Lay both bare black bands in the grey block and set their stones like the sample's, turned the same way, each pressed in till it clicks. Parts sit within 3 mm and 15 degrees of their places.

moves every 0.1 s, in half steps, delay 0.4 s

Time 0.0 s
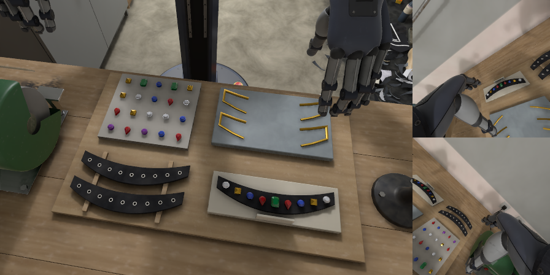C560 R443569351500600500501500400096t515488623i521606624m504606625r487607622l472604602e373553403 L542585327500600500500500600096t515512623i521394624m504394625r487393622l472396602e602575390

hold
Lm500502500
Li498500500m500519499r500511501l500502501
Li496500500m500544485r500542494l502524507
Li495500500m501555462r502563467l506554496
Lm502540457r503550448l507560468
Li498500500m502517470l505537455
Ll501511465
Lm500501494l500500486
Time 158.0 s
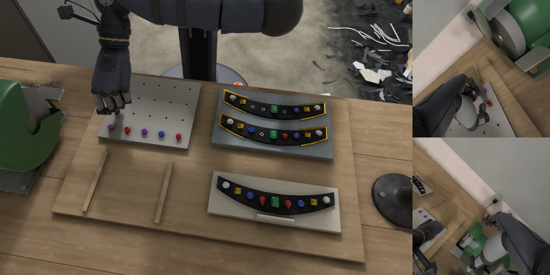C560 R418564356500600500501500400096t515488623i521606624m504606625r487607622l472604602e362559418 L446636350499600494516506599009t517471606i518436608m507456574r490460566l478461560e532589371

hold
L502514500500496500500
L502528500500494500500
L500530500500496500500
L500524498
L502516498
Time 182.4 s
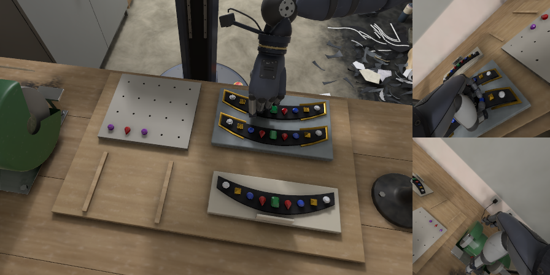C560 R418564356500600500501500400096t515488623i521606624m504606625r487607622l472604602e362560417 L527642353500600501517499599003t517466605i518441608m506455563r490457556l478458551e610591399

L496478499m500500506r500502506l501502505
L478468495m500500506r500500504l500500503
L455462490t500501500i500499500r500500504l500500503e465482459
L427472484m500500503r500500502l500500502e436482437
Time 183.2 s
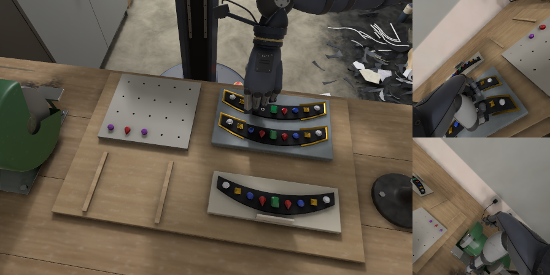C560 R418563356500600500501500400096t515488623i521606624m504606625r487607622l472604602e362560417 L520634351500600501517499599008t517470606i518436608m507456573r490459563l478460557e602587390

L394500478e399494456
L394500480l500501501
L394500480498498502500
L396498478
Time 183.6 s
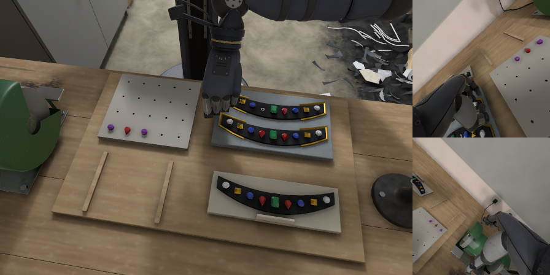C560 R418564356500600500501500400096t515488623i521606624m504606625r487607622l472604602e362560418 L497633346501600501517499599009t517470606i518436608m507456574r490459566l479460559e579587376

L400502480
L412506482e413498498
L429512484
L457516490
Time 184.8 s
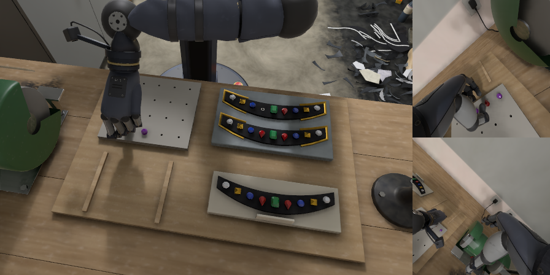C560 R418564356500600500501500400096t515488623i521606624m504606625r487607622l472604602e362560418 L454637337500600500516500599009t517470606i518436608m507456574r490460566l478461560e539589370

L502512498
L502524498500498500500
L502528498
L500524500
L500516500
L500508500
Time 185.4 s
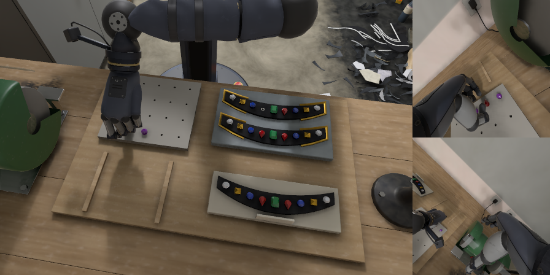C560 R418564356500600500501500400096t515488623i521606624m504606625r487607622l472604602e362560418 L454639337500600500516500599009t517470606i518436608m507456574r490460566l478461560e539590370

hold
hold
Lt500496500i500504500
Lt500495500i500505500
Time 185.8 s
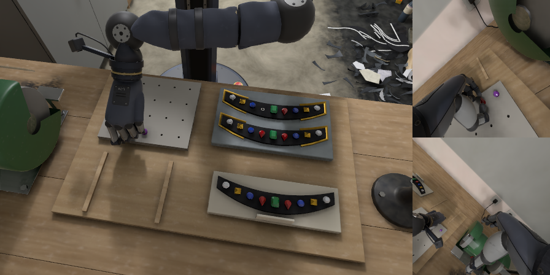C560 R418564356500600500501500400096t515488623i521606624m504606625r487607622l472604602e362560418 L454643337500600500515500599009t517470606i518436608m507456574r490460566l478461560e539593370

Li500505500
Lt500501499i500501499
L500502500t501498498i501503498m500500499r500500499l501499499
Lt501497498i501504498m500500497r500500497l501500497
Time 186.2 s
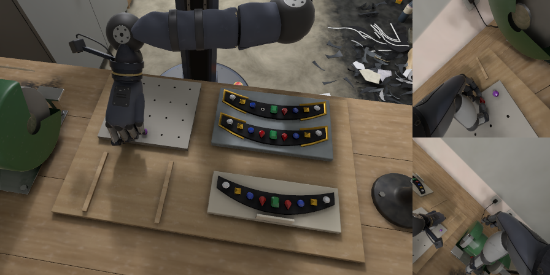C560 R418564356500600500501500400096t515488623i521606624m504606625r487607622l472604602e362560418 L454643337500600500515500599006t517468607i518438608m507456574r490460566l478461560e539593370

L500500500t501495498i501504498l501500497
L500492500i500505498m500500497r500500497
L502480500t500495498i501506498m500500497r500500497l500500497
L514464502t500497499i501504499m500500497
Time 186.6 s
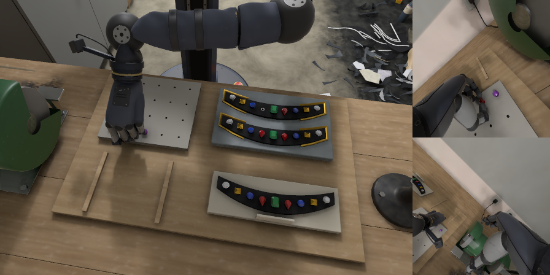C560 R418564356500600500501500400096t515488623i521606624m504606625r487607622l472604602e362560418 L454643337500600500515500599006t518469606i518439608m507456573r490460565l479461559e539593370

L531452506m500500497r500499497l500499498
L559460510i500503498e557478496
L585476514e583484499
L599488515t500496498i501504498r500499499e600490506
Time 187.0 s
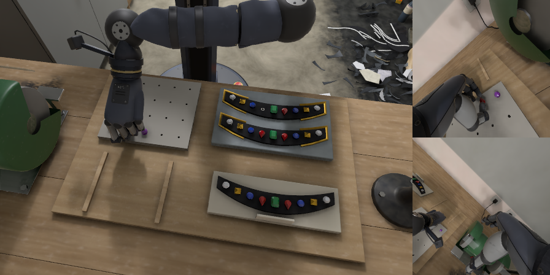C560 R418564356500600500501500400096t515488623i521606624m504606625r487607622l472604602e362560418 L455639337500600500515500599006t518469607i518439608m507456569r490460561l479461555e540591370

L603496518m500500499l500499499
L603500518t500495497i501505497m500499498r500499498
L601500518i501506497m500500497l500499498
L603502516t500494497m500499498r500499498e598496536
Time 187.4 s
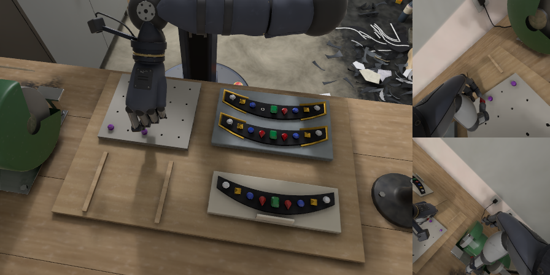C560 R418564356500600500501500400096t515488623i521606624m504606625r487607622l472604602e362560418 L472633340500600499515501599006t518469607i518439608m507456567r490459559l479460554e557587370

L603502516502502498500m500500498
L603500518t500495497l500499499
L601500518502500500500t500497498i500504498
L601502516i500503499m500500502r500500501l501500501
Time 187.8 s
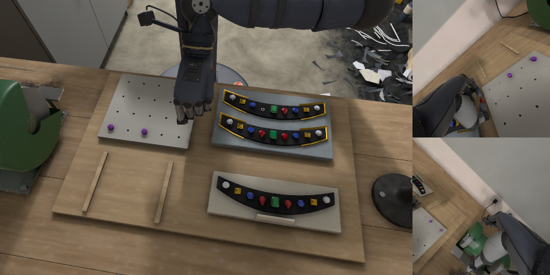C560 R418564356500600500501500400096t515488623i521606624m504606625r487607622l472604602e362560418 L495633344500600499515501599006t518468607i519439608m507455564r490458557l478459552e580587376

L597502515m500500503r500500502l501501502e581488572
L583504513e569488568
L565508511t500498499m500501502r500501502
L541512508502500498500
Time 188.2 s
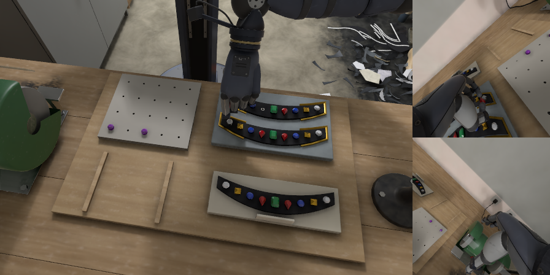C560 R418564356500600500501500400096t515488623i521606624m504606625r487607622l472604602e362560418 L517633348500600500516500599006t518468607i518439608m507455563r490458557l478458551e601588390

L520512503
L506510501
hold
hold
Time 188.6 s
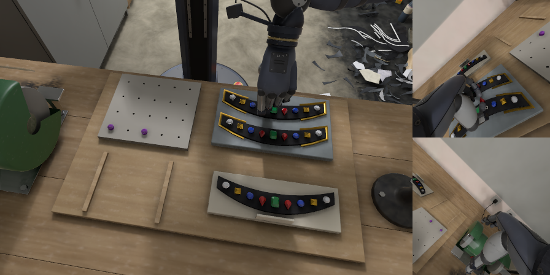C560 R418564356500600500501500400096t515488623i521606624m504606625r487607622l472604602e362560418 L532635350500600501516499599005t518468606i518439609m507456566r490459559l479459553e613586402

hold
hold
hold
hold
L500510502500506502500
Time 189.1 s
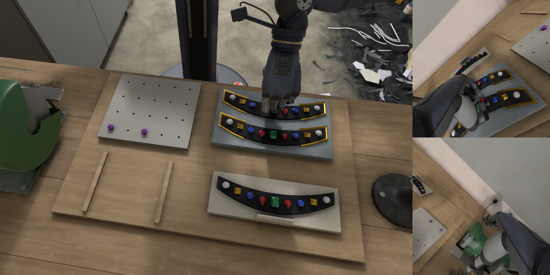C560 R418564356500600500501500400096t515488623i521606624m504606625r487607622l472604602e362560418 L533636350501600501516499599005t518468606i518439609m507456567r490459560l479459553e613587403

L500520502500510502500
L500520500
L500516500500502500500
L498514500
L500510500
L500506500
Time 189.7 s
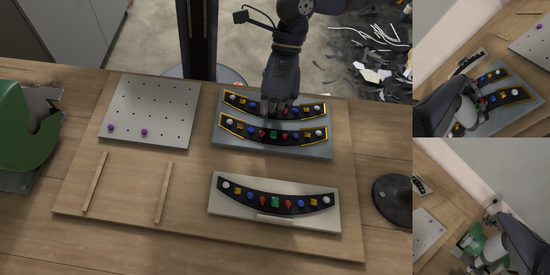C560 R418564356500600500501500400096t515488623i521606624m504606625r487607622l472604602e362560418 L533639350500600501520499598005t518468606i518439609m507456567r490459560l479459553e614588404

Lt499498499i500504498l500501501
Lt499497499
Lt499496498i501505497m500499499r499499499l500500499
Lt500495498i501507497m500499498r499499498
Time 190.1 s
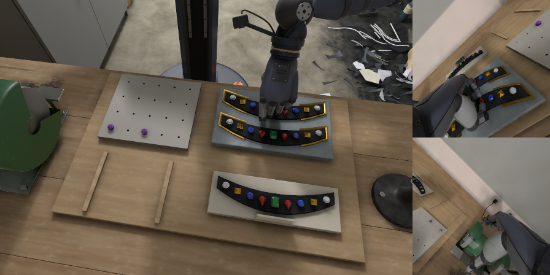C560 R418564356500600500501500400096t515488623i521606624m504606625r487607622l472604602e362560418 L533641350500600501521499598005t518468606i518439608m507456567r490459560l479459553e614589404

L502512500t501492496i502509495
L502518500t501491496i502510495m500500498r500499498l500499499
L500524500r500499498l500499499
L500528500m500500498l500499499
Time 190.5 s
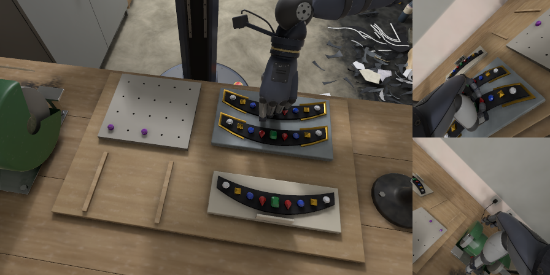C560 R418564356500600500501500400096t515488623i521606624m504606625r487607622l472604602e362560418 L533641350500600501521499598006t517468606i518439608m507456566r490458559l478459553e614589404

L500528500
hold
hold
hold
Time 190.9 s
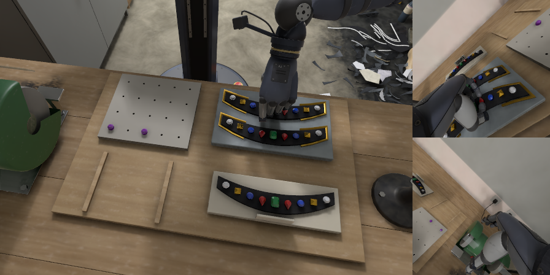C560 R418563356500600500501500400096t515488623i521606624m504606625r487607622l472604602e362560418 L533642350500600500521501598006t518468605i518438607m507455563r490457557l478458552e614590404

L500512500
L500506500
L500502500
L500500500t501493497i501508497
